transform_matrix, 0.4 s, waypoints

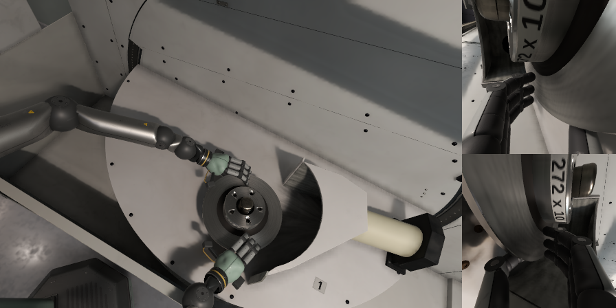R 775 -6 79, 80 42 -42, 37 20 91, 17, tips 0 -19 145, 23 15 146, 0 15 146, -23 15 146. L 835 216 79, 79 -49 -37, -32 18 -93, 16, tips 0 19 145, 23 -15 147, 0 -15 147, -23 -15 147. Camera 561 -96 893, 27 44 -86, 94 -29 15
right matrix: -0.464 0.371 0.805 0.775 0.886 0.199 0.419 -0.006 -0.005 0.907 -0.421 0.079; gripper: 0.017; thumb: 0.000 -0.019 0.145; index: 0.023 0.015 0.146; middle: 0.000 0.015 0.146; ring: -0.023 0.015 0.146
left matrix: -0.520 -0.321 0.791 0.835 -0.854 0.183 -0.487 0.216 0.011 -0.929 -0.370 0.079; gripper: 0.016; thumb: 0.000 0.019 0.145; index: 0.023 -0.015 0.147; middle: 0.000 -0.015 0.147; ring: -0.023 -0.015 0.147

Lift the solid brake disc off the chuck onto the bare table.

right matrix: -0.464 0.371 0.805 0.775 0.886 0.198 0.419 -0.006 -0.004 0.907 -0.420 0.082; gripper: 0.012; thumb: 0.000 -0.022 0.145; index: 0.023 0.007 0.147; middle: 0.000 0.007 0.147; ring: -0.023 0.007 0.147
left matrix: -0.520 -0.321 0.791 0.835 -0.854 0.183 -0.487 0.216 0.012 -0.929 -0.369 0.081; gripper: 0.010; thumb: 0.000 0.020 0.145; index: 0.023 -0.007 0.147; middle: 0.000 -0.007 0.147; ring: -0.023 -0.007 0.147
